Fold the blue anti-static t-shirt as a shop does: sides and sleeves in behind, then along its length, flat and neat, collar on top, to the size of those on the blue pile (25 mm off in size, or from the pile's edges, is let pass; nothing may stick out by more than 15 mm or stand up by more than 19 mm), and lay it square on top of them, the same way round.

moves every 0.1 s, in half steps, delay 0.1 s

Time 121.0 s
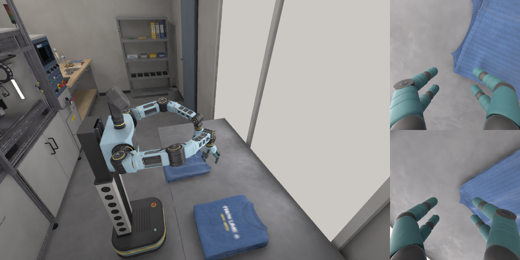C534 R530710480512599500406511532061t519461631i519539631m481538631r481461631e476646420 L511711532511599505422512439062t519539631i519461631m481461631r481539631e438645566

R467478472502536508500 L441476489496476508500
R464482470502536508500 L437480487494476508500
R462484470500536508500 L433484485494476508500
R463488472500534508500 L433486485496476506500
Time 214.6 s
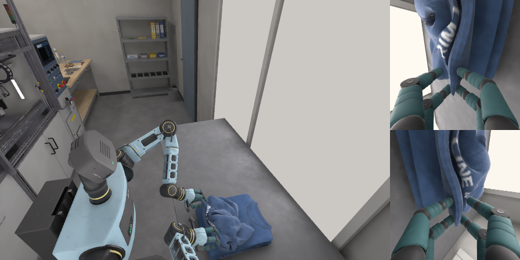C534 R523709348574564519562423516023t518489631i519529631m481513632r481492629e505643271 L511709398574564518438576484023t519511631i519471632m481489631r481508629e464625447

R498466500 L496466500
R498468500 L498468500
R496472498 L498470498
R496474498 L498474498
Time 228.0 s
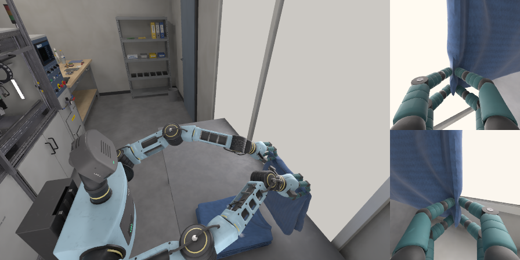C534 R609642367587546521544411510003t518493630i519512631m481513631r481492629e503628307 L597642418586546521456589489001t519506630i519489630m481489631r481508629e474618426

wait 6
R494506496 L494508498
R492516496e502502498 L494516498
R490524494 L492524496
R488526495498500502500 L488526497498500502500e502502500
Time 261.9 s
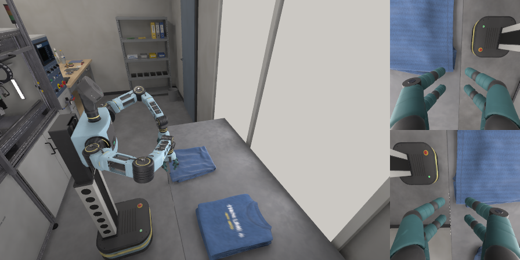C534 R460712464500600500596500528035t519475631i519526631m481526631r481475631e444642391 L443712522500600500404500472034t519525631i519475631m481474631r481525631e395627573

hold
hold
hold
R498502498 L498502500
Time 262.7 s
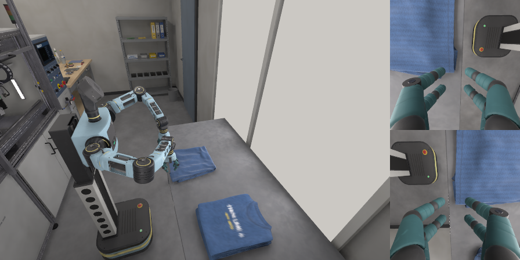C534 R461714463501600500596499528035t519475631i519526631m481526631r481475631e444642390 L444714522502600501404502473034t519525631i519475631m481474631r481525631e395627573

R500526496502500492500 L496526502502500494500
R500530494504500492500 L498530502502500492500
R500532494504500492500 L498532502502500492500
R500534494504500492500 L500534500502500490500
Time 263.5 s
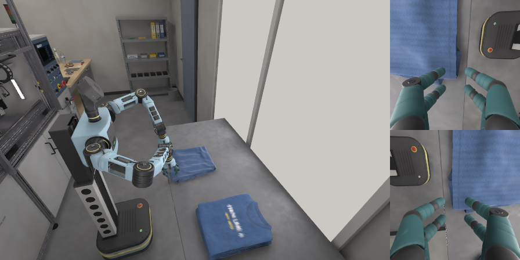C534 R462725462511599503595488528035t519475631i519526631m481526631r481475631e443647388 L444725523511599504405512473034t519525631i519475631m481475631r481525631e397631573

R498534498504500492500 L498536500502500492500
R498532498504500492500 L498532500502500492500
R498530500502500492500e502508508 L498528500502500492500
R498526500502500494500 L498526500502500492500e500526504
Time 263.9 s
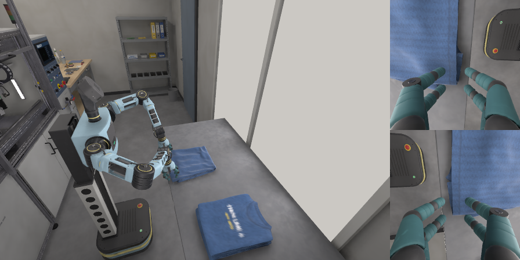C534 R462732461516599505595483527035t519475631i519526631m481526631r481475631e442650388 L445732523516599505405517473034t519525631i519475631m481475631r481525631e398634572

R500522500502500494500 L498524500e498530506
R498518500 L498518502502500496500
R498514500502500496500 L498514500502500496500
hold
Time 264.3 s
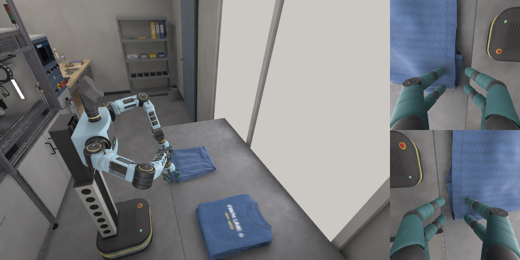C534 R462736462519598505594480527035t519475631i519526631m481526631r481475631e442650389 L445736523519598506406520473034t519525631i519475631m481474631r481525631e398639572

hold
Rm500499500
R498500500
hold
Rt500504500i500495500m500495500r500505500 Lt500495500i500505500m500505500r500495500
L500500500
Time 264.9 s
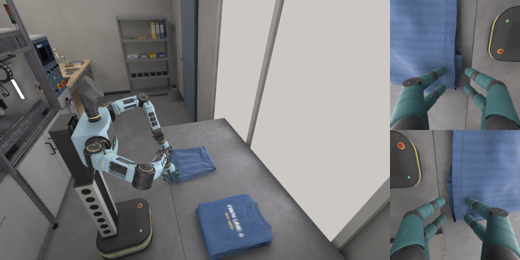C534 R462736462520598506594479527034t519475631i519526631m481525631r481475631e442651389 L445736523520598506406521473034t519525631i519475631m481475631r481525631e398639572

R500500500t500504500i500495500m500495500r500505500 Lt500495500i500505500r500495500
Rt500504500i500495500m500495500r500505500 L500500500t500495500i500505500m500505500r500495500
R500500500t500504500i500495500m500495500r500505500 L500500502t500495500i500505500m500505500r500495500
R500500500t500504500i500495500m500495500r500505500 L500500502t500495500i500505500m500505500r500495500
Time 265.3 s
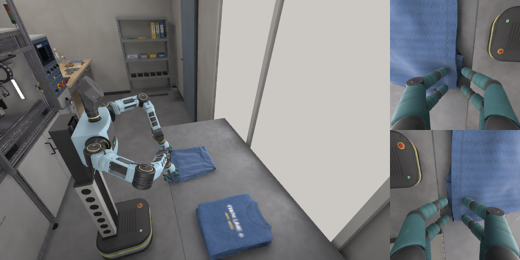C534 R463737462520598506594479527023t519480631i519519631m481519631r481481631e442651389 L445736523520598506406521473020t519518631i519481631m481480631r481519631e398639572

R502500502t500504500i500495500m500495500r500505500 L500500502t500495500i500505500m500505500r500495500
Rt500504500i500495500m500495500r500505500 L500500500t500495500i500505500m500505500r500495500
Rt500504500i500495500m500495500r500505500 L502502500t500495500i500505500m500505500r500495500
R500500500t500504500i500495500m500495500r500505500 Lt500495500i500505500m500505500r500495500
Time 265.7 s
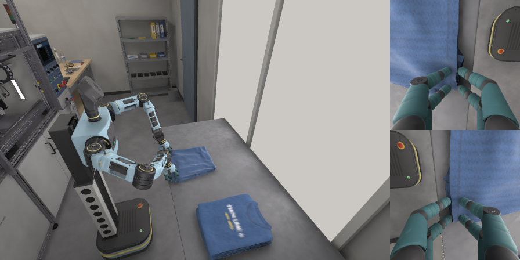C534 R463737462520598506594479527012t519485631i519514631m481514631r481487631e442651390 L446737523520598506406521473009t519512631i519487631m481485631r481513631e398639572

Rt500504500i500495500m500495500r500505500 Lt500495500i500505500m500505500r500495500
R502502500t500504500i500495500m500495500r500505500 L500500500t500495500i500506500m500505500r500495500
Rt500504500i500495500m500494500r500505500 Lt500494500i500506500m500505500r500495500
Rt500505500i500495500m500494500r500506500 L500502502t500494499i500507499m500505500r500494500
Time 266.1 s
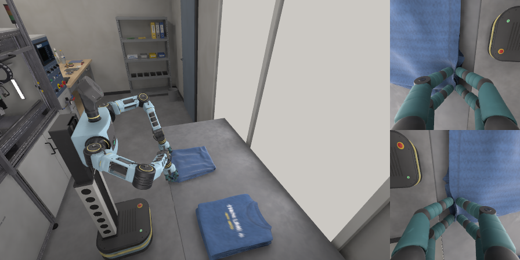C534 R464737462520598506594479527002t519490631i519508631m481510632r481492632e443651390 L446737523520598506406521473002t519508632i519490632m481491631r481508631e399640572

R500500502t500505500i500494500m500493499r500506499 L500502502t500498499i500503499m500505500r500494500
Rt500506500m500491499r500508499 Li500504498m500506499r500493499
Rt500503499i500496498m500495498r500504498 Lm500508499
Rt500513493i500479489m500478489r500521489 L500502500t500491497i500513495m500511495r500489495
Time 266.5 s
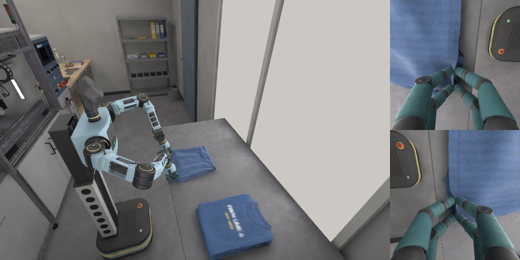C534 R464737462520598506594479527000t519492633i519508633m481509634r481492633e443651390 L446737524520598506406521473002t519508632i519490633m481492633r481506633e399640572

Rt500524485i500465476m500463475r500536475 Lt500481490i500528484m500526484r500473483
Rt500531479i500457464m500455463r500544463 Lt500472482i500540471m500538470r500461469
Ri500457465 Lt500470479i500544465m500540466r500459464
Rr500543464 Li500543466m500539467r500460465
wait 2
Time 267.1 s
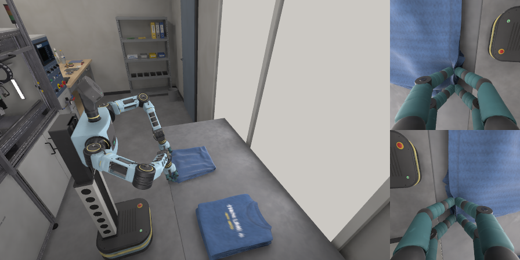C534 R464737462520598506594479527000t518493631i519506632m481509634r481496632e443651390 L446737523520598506406521473000t519506632i519491632m481495631r481504632e399640572

Rt500530480r500539467
hold
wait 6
R500496500 L498496500
R500490500 L500490500500500502500
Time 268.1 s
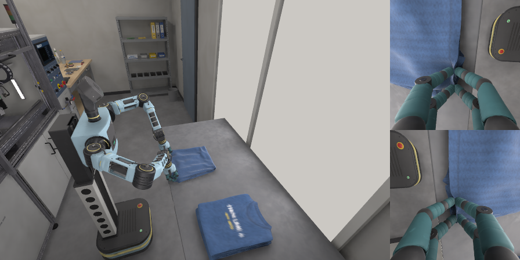C534 R464737462520598506594479527000t519493631i519506632m481508633r481497631e443651390 L446737524520598506406521473000t519506632i519491632m481495631r481504632e399640572

R500482500498500502500 L500482500
R500476500498500504500 L502476500498500504500
R502472502 L502472500
R504470504498500504500 L504470500498500504500
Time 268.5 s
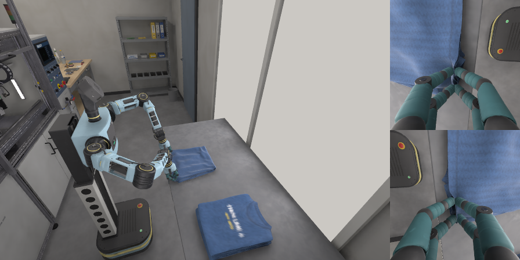C534 R464735462519598505594481527000t519493631i519506632m481508633r481497631e443650390 L447735524519598506406520473000t518506632i519491632m481495631r481504632e398639572

R504470504498500504500 L504470500498500504500
R506468504498500506500 L506470502498500506500
R506468504498500506500 L508470502498500506500
R508470504498500506500 L510470504498500506500
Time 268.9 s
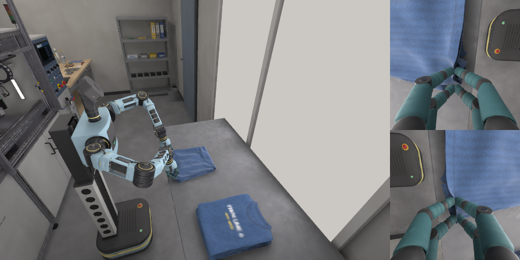C534 R465730463516599505595483528000t519493631i519506632m481508633r481497631e443648390 L448729524516599504405517473000t518506632i519491632m481495631r481504632e397636573

R508472504498500506500 L510472502498500506500
R508476504498500506500 L508474502498500506500
R508478502498500506500 L506478502498500506500
R508482502 L506482502
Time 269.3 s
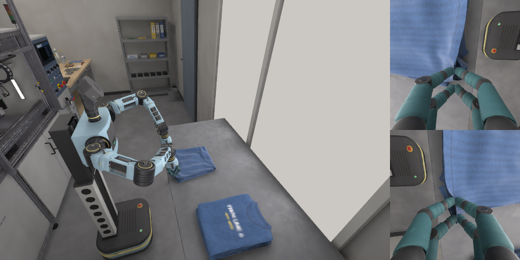C534 R467725464512599504595487528000t519493631i519506632m481508633r481497631e443647390 L450725524512599503405513473000t518506632i519491632m481495631r481504632e397635573

L504490502500500502500
hold
hold
hold
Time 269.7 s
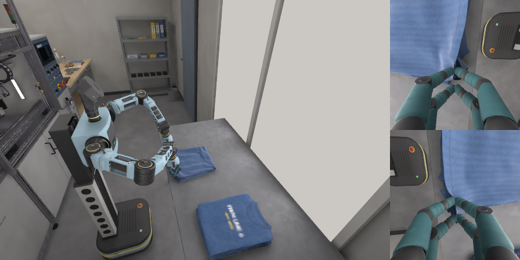C534 R468723464510599503595489528000t519493631i519506632m481508633r481497631e444646391 L451723524510599503404511473000t518506632i519491632m481495631r481504632e397634572

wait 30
R500490500 L500490500
R502480502 L504480502
R506470502500502498500 L506470502500500498500
R508464504500502496500 L510462502500500496500
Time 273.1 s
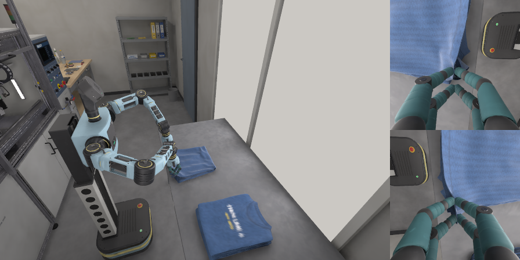C534 R468721464510599503595489528000t519493631i519506632m481508633r481497631e444645391 L451721524510599503404511473000t518506632i519491632m481495631r481504632e397633573

R512456503502500496500 L512456503502500496500
R516450505502500494500e502476502 L516450505502500496500
R520446507502500494500e500472504 L518448505502500494500
R522444509502500494500 L522444505502500494500e496474496
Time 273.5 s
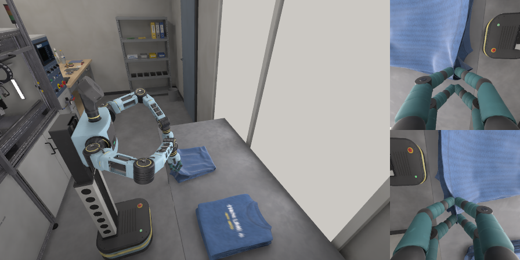C534 R471714465513599504595487527000t519493632i519506632m481508633r481497631e443643390 L453714525513599504405513473000t518506632i519491632m481495631r481504632e396630573

R524442509502500494500 L524442507502500494500
R526440509502500494500 L528440507502500494500
R528442509502500494500 L530442507502500494500
R531444511502500494500 L532444508502500494500
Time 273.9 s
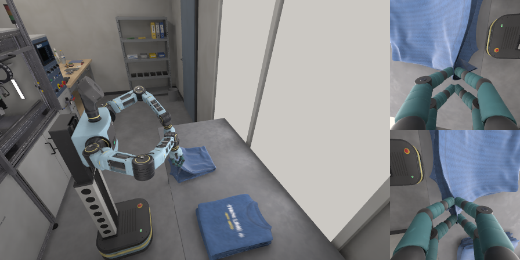C534 R475704466516599505595483527000t519492632i519506632m481508633r481497631e444638391 L458704526516599504405517473000t518506632i519491632m481495631r481504632e395626573

R535446510502500494500 L535446510502500494500
R535448512502500494500 L535448510502500494500
R535450512 L535450510502500494500
R535454510500502494500 L532456508502500494500
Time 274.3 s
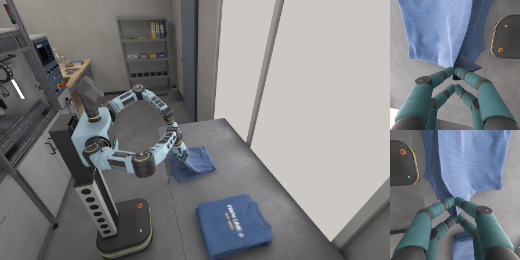C534 R482695468519598506594480527000t519492632i519506632m481508633r481497631e444635393 L465695528519598505406520473000t518506632i519491632m481495631r481504632e395623571

R531462511502500494500 L532462508
R528466509 L530466509502500496500
R524472507502500496500 L524472507502500496500
R520478505 L518478505
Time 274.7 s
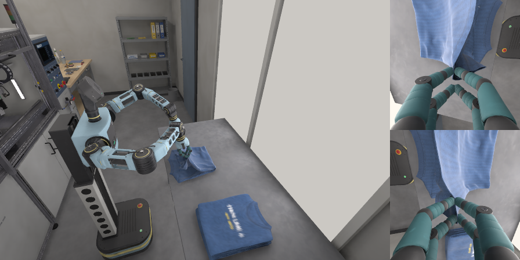C534 R488688470522597507594477527000t519492632i519506632m481508633r481497631e445633396 L471688530522597506406523473000t518506632i519491632m481495631r481504632e396622569

R510486504 L510486504
hold
R498496500500500498500
hold
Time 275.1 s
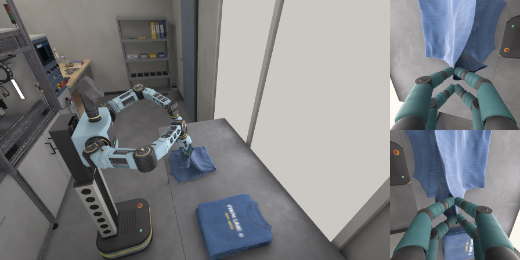C534 R491685471523597507593476527000t519492632i519506632m481508633r481497631e445632398 L474685530523597507407524473000t518506632i519491632m481495631r481504632e397621568

hold
hold
hold
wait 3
B503500500
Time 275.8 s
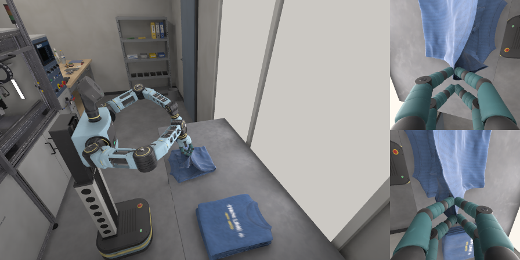C534 R491685471523597507593476527000t519492632i519506632m481508633r481497631e445632397 L474685530523597507407524473000t518506632i519491632m481495631r481504632e397621568

B508500500
B514500500
B521500500
B527500500
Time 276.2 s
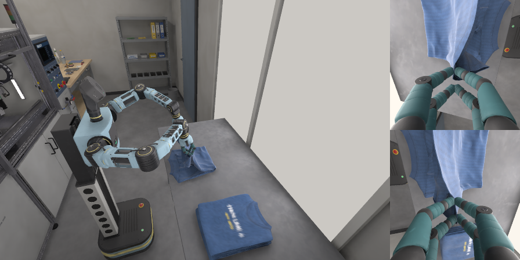C534 R494685472523597507593476527000t519493632i519506632m481508633r481497631e448632399 L477685532523597507407524473000t518506632i519491632m481495631r481504632e400621569

L500500500 B532500499
B537500499
B541499500
B545499500
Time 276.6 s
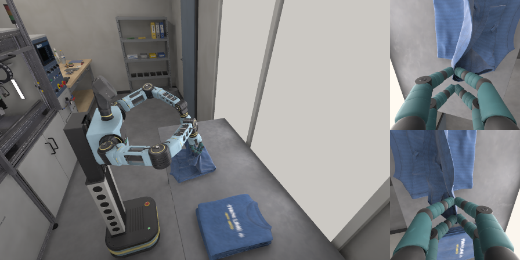C534 R509685476523597507593476527000t519492632i519506632m481508633r481497631e461632402 L492685535523597507407524473000t518506632i519491632m481495631r481504632e414621573

B548500499
B551500499
B553500500
R498498500 B554500500
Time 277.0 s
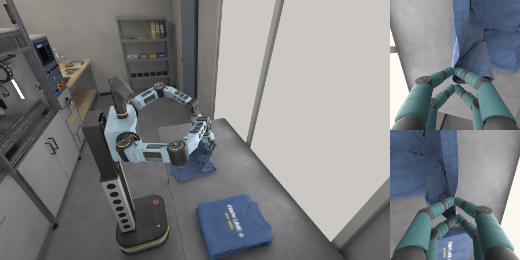C534 R530685481523597507593476527000t519493632i519506632m481508633r481497631e481632408 L513685541523597507407524474000t518506632i519491632m481495631r481504632e434621579

B554500499
B553499499
B552499500
B550500500
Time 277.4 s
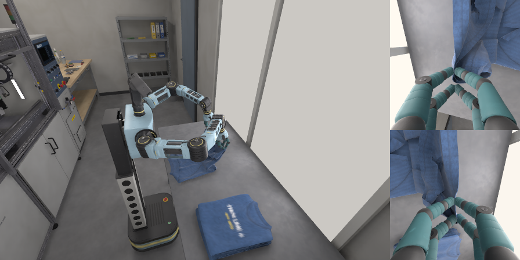C534 R552685488523597507593476526000t519492632i519506632m481508633r481497631e503632414 L536685547523597506407524474000t518506632i519491632m481495631r481504632e456621585

B548500499
B545500499
B541500500
B536500500
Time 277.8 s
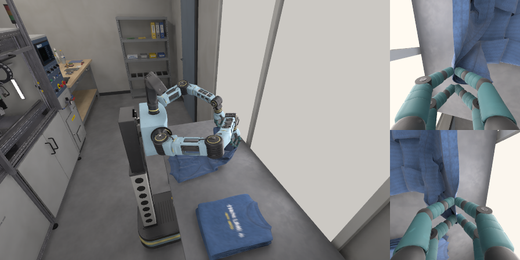C534 R572685493523597507593476526000t519493632i519506632m481508633r481497631e524632419 L555685553523597506406524474000t518506632i519491632m481495631r481504632e477621591

B531499500
B526499500
B520500500
B514500499
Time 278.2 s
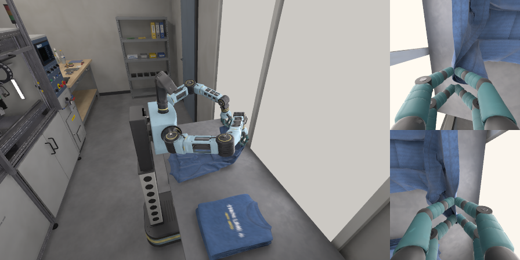C534 R585685496523597507593476526000t519493632i519506632m481508633r481497631e537632423 L568685556523597507406524474000t518506632i519491632m481495631r481504632e490621595

B508500499
hold
hold
hold
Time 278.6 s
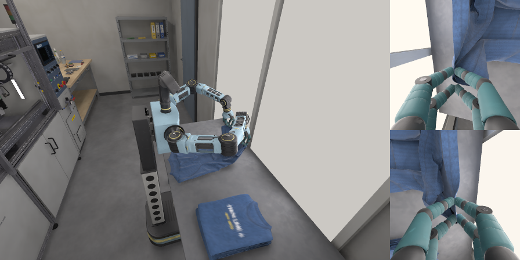C534 R587685497523597507593476526000t519492632i519506632m481508633r481497631e541632424 L571685557523597506406524474000t518506632i519491632m481495631r481504632e494621596

hold
hold
hold
hold
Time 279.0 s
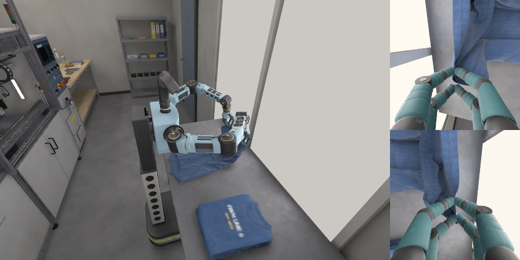C534 R587685497523597507593476526000t519492632i519506632m481508633r481497631e541632424 L571685557523597506406524474000t518506632i519491632m481495631r481504632e494621595

hold
hold
hold
hold
hold
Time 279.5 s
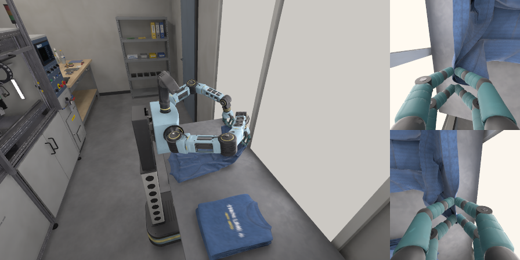C534 R587685497523597507593476526000t519492632i519506632m481508633r481497631e541632424 L571685557523597506406524474000t518506632i519491632m481495631r481504632e494621595

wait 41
R504504502500500498500 L502504502500498498500
R510510506500498496500 L508510504502498496500
R518518507502498494500 L514516507502498494500
R522522509 L520522509502500494500
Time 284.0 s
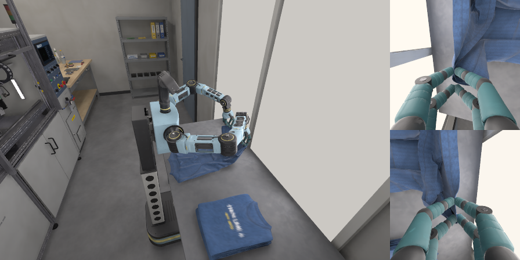C534 R588686497524597507593475526000t518492632i519506632m481508633r481497631e541632425 L571686557524597507407525473000t518506632i519491632m481495631r481504632e495622595

R527526511502500492500 L525526511502500494500
R529528513502500492500 L529530513502500492500
R533534512504500490500 L533534512504500490500
R535536514504500490500 L535538514504500490500
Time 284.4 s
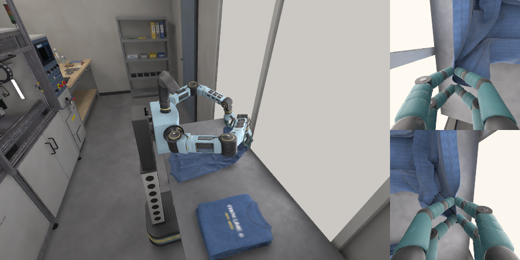C534 R593690499527596507592472526000t518492632i519506632m481508633r481497631e542635427 L576690559527596508408528474000t518506632i519491632m481495631r481504632e496624594

R537542512504500490500 L537540514504500490500
R537544514504500490500 L537544514502500490500
R539546514504500490500 L539546514501500488500
R539548514503500488500 L539550514503500488500
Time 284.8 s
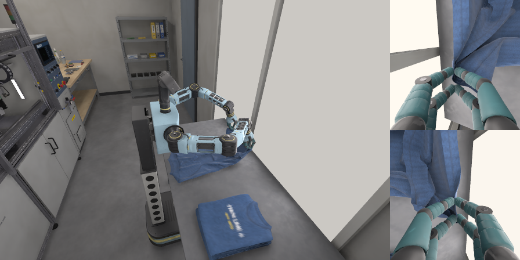C534 R600698502532594509591466526000t518492632i519506632m481508633r481497631e543638431 L583697561532594510410534474000t518506632i519491632m481495631r481504632e499628592

R539550514503500488500 L539550514503500488500
R539552514503500488500e502524532 L539552514503500488500
R539554512504500490500 L539554514504500490500
R537554512504500490500 L537554512504500490500
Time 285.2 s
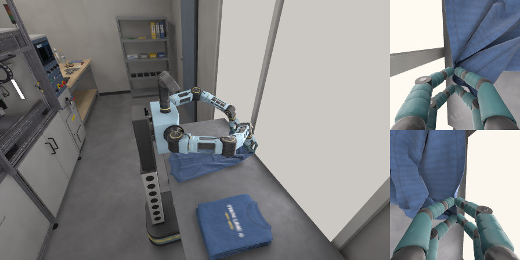C534 R607707504538592511588461525000t518493632i519506632m481508633r481497631e544643436 L590706564538592511412540474000t518506632i519491632m481495631r481504632e502634589

R535554512504500490500 L535554512502500490500
R533552510504500490500 L533554510502500490500
R528552509504500490500 L529552511502500490500
R526550509 L526550509504502492500
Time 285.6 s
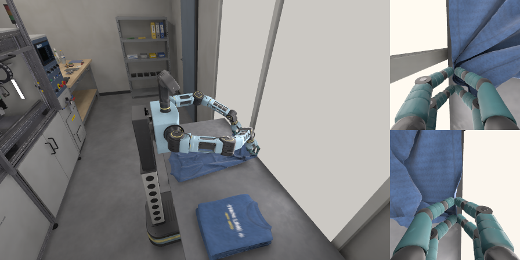C534 R614716507542590512586456524000t518492632i519506632m481508633r481497631e544648442 L597716566542590512414544475000t518506632i519491632m481495631r481504632e505642584

R524546507502500492500 L524546507502500492500
R520544507502500492500 L520544505502500494500
R516540505 L516540503502500494500
R514534503502500494500 L514534503502500494500
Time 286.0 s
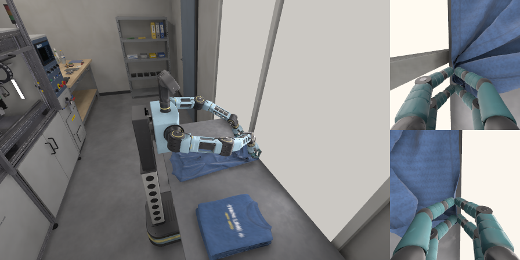C534 R619725508546588513585452524000t518493632i519506632m481508633r481497631e542654448 L602725568546588513416548476000t518506632i519491632m481495631r481504632e507649578

R510528502 L510528504
R506522502 L508522504
R502514500 L502514502
hold
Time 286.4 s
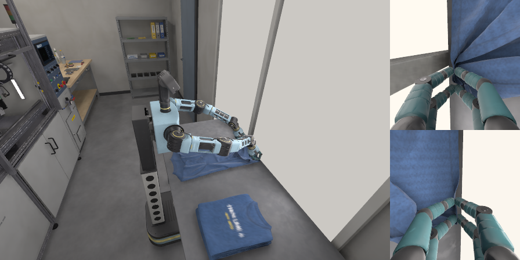C534 R622731509548587513584450524000t518493631i519506632m481508633r481497631e541658453 L605731568548587514417549476000t518506632i519491632m481495631r481504632e508655572

hold
hold
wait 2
L494496498
L492496498
